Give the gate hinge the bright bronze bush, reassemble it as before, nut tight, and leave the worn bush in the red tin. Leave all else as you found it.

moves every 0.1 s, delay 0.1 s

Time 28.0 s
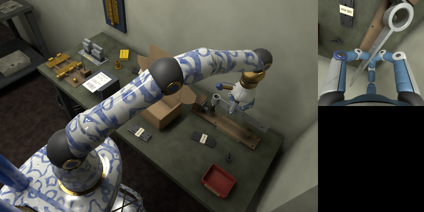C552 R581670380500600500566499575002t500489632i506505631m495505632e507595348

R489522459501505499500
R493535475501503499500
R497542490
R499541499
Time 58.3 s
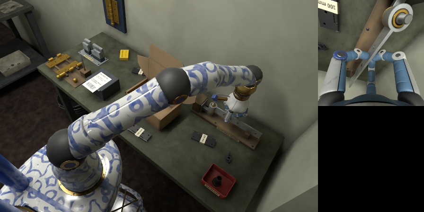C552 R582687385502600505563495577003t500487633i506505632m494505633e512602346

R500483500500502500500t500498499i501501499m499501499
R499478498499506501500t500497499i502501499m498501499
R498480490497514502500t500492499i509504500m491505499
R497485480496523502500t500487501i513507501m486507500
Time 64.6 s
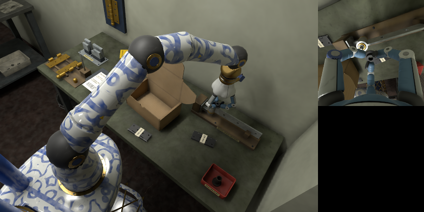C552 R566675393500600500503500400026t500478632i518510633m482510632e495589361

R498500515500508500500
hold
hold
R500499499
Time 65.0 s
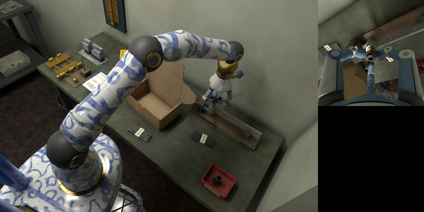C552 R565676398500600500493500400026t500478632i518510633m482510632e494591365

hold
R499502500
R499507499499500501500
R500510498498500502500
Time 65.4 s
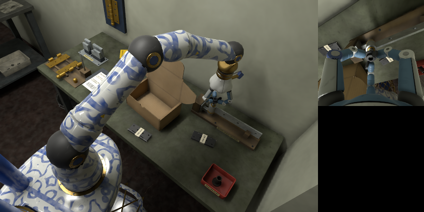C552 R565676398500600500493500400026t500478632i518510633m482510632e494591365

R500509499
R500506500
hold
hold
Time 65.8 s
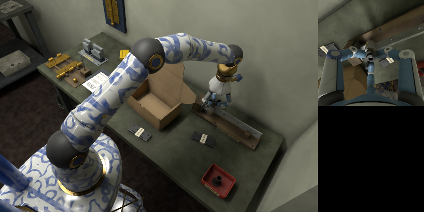C552 R565680398498600498493498400026t500478632i518510633m482510632e496594366

hold
R500502500
R500505500
R500505499
hold
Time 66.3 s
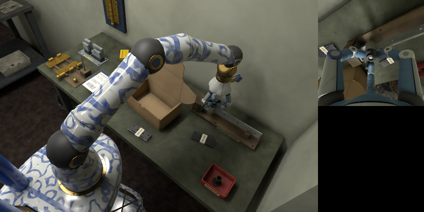C552 R565681398498600498493498400026t500478632i518510633m482510632e496594366

hold
R499498500t500503499i495497497m505498497
R499495500t500501500i499500500m501500500
R499492500t500499500i501501500m499501500
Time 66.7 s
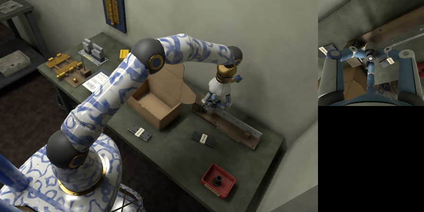C552 R565681398498600498493498400026t500478633i518510633m482510633e496594366

R500488499t500498500i502502500m497502501
R500483499501500499500t500492500i508505500m492505500
R500478499t500488503i512507503m488507503
R499477496498496499500t500487508i515508510m485508510
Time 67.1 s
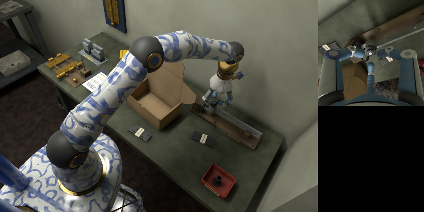C552 R565675397499600499493499400035t500474633i522513633m478513633e495592365

R500480492496492499500t500483513i514508513m485508513
R500488490494490499500t500486511i512507510m488507510
R499495489494490500500i508505505m492505505
R499498492494491500500t500496502
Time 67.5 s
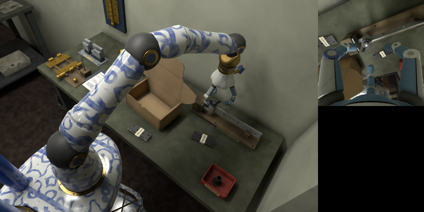C552 R565668394501600493504493400074t500454646i539522646m461522646e493589364

R500499494496493500500
R500499497t500499499
R500500499499499500500
hold
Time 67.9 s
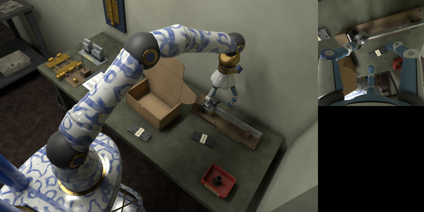C552 R565668392502599489512488401080t500452647i542524647m458524647e492589364

hold
R504507500
R508514500
R511516499
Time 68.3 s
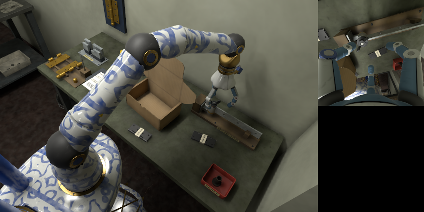C552 R566670392502599488512488402080t500452647i542524647m458524647e493590365

R512513496
R511508492
R509503489
R505500486
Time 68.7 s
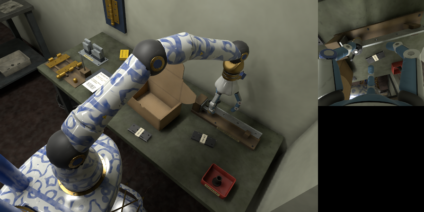C552 R571674390502599488513488402080t500452647i542524647m458524647e497594365

R502500484
R497500482e497489490
R490500482t500503500e493484490
R482500488t500504500
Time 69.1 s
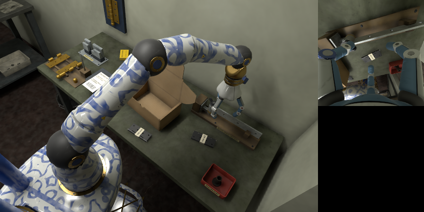C552 R571675383502599488512488401082t500449647i542524647m458524647e497592362

R477499496t500505500
R477499507t500504500
R481500517t500502500
R491501524
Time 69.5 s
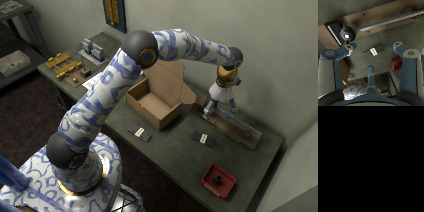C552 R563674382502599488512488401078t500455646i542524647m458524647e491585360

R502501525t500497500
R513500520t500496500
R520500513t500495500
R523500501t500495500
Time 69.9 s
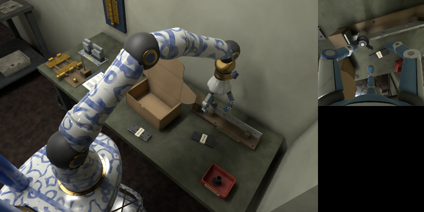C552 R564675391502599488513488402078t500455646i542524647m458524647e492589364

R523501490t500496500
R516501481
R506500476
R494500477t500502501
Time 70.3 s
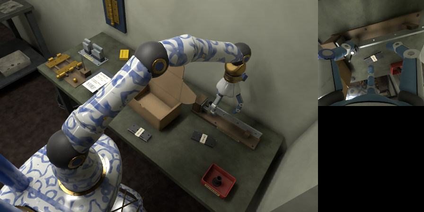C552 R572675387502599488513488402083t500448646i542524647m458524647e498595363

R485500481
R478500490t500505500
R475500501t500505500
R478500512t500504500
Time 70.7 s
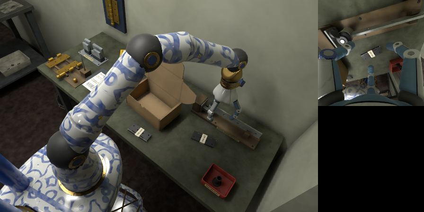C552 R566675381502599488512488401081t500451647i542524647m458524647e494587360

R485500521t500502500
R496500525t500499500
R507501524
R517501517t500496500
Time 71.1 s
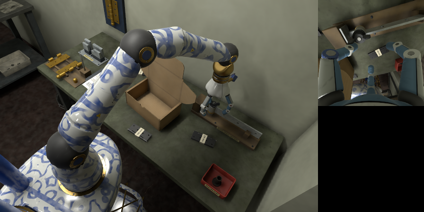C552 R562675389502599488512488402077t500456647i542524647m458524647e490586363

R523500508t500495500
R523500496t500495500
R520500486
R511500479t500499500
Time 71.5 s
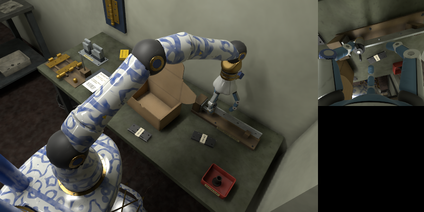C552 R570675391502599488513488402081t500450647i542524647m458524647e496594365

R501501475
R490500478t500503500
R482500484t500505500
R477500495t500506500
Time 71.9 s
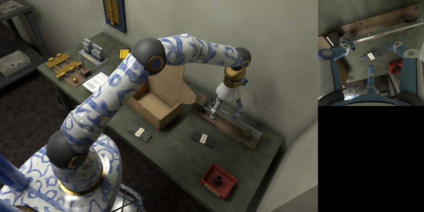C552 R570675382502599489512488401083t500448647i542524647m458524647e496591361

R476499506t500505500
R481500516
R489500523
R501501525
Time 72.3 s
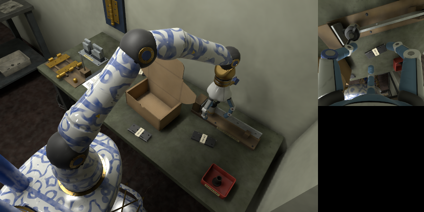C552 R562675384502599488512488401077t500456646i542524647m458524647e490585362

R511501522t500496500
R520501513
R524500502t500495500
R522500491
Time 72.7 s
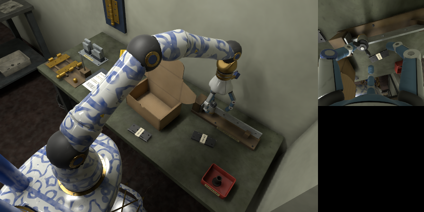C552 R566675392502599488513488402079t500453646i542524647m458524647e493591365

R517500482t500498500
R506500478
R496500476t500502500
R485500481t500504500
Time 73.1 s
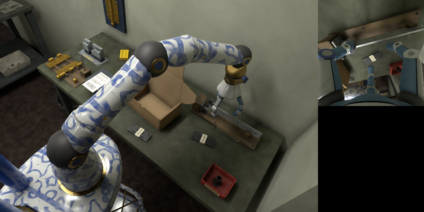C552 R572676385502599488513488402083t500448646i542524647m458524647e498594363

R479500488t500505500
R476500500t500505500e485483497
R477500511t500504500e488489501
R485500520
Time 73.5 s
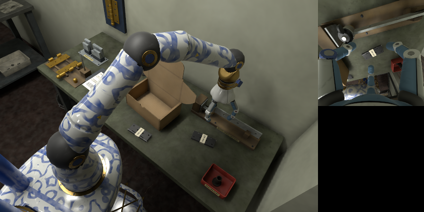C552 R564676381502599488512488401079t500454646i542524647m458524647e492586360

R494500525
R505501523t500497500
R514501517
R518501508t500495501
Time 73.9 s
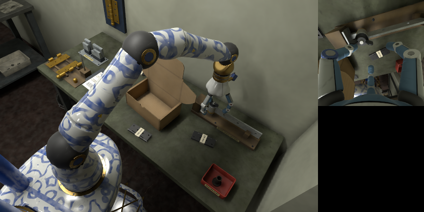C552 R563676390502599488512488402078t500456646i542524647m458524647e491588364

R519500500t500495501
R516500494
R512500490t500498500
R507500487
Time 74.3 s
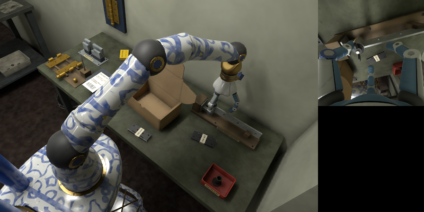C552 R570676390502599488513488402082t500449647i542524647m458524647e497594364

R504500487t500502499
R501500488
R500500490t500505499
R499499493t500507500
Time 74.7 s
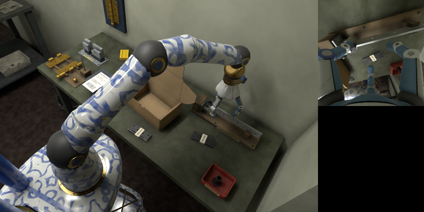C552 R571676386502599488513488402084t500446646i542524647m458524647e497593362

Rt500508500
Rt500510500
R500500498t500511500
Rt500511499
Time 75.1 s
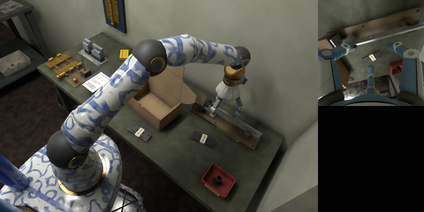C552 R571676385502599488512488401083t500447647i542524647m458524647e497592362

Rt500511499
R500496500t500512499
R502490505
R501478506t500511499
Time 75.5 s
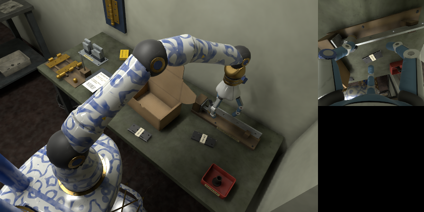C552 R571675386502599488512488401080t500451647i542524647m458524647e497592362

R499465505502500501500
R496459502505500501500t500499500
R495460499507500501500t500493501
R494466498507500501500t500492501
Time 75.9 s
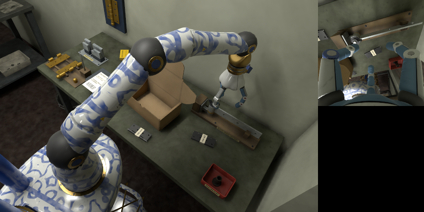C552 R571661387501600493512493401076t500459646i542524647m458524647e496590360

R494473498506500501500
R496483499504500501500
R499492500
hold
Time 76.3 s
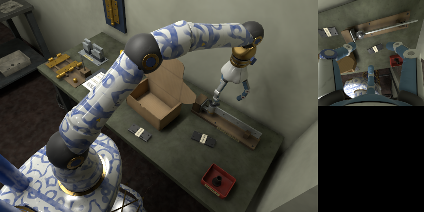C552 R569651387500600500512500401080t500452647i542524647m458524647e493584356

hold
hold
hold
hold
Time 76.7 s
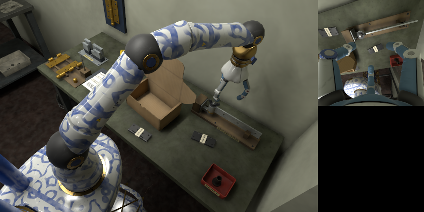C552 R569651387500600500512500401080t500452647i542524647m458524647e494584356

hold
hold
hold
hold
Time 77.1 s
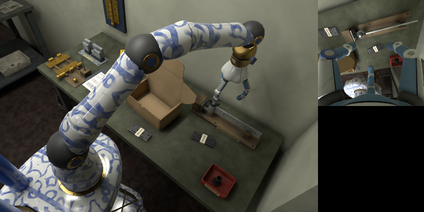C552 R569651387500600500512500401080t500452647i542524647m458524647e494584356

done
